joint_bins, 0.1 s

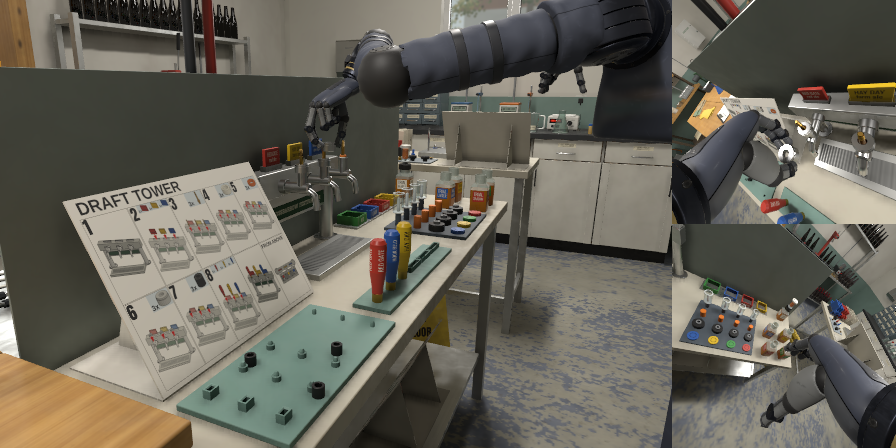R joints 109 94 -88 129 -99 77 -144, 420 -379 1226, 0 0 -100, 100 0 0, 96, tips 15 -12 123, 21 106 124, 4 106 125, -13 107 122, -28 104 102. L joints 69 49 -62 99 41 -115 102, 567 351 1119, 0 0 -100, -35 -94 0, 25, tips 15 -25 124, 24 -64 125, 6 -65 125, -10 -43 56, -22 -42 51. Torso joints 823. Base. Camera -282 1060 1233, 73 -63 -26, -65 -76 0

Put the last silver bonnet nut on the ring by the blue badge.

128 128 128 128 128 128 128 255 128 128 128 128 128 128 128 128 128 128 128 128 128 128 128 142 113 113 110 136 128 138 27 128 128 128 128 128 128 128 128 128 128 128 128 128 128 128 128 128 128 128
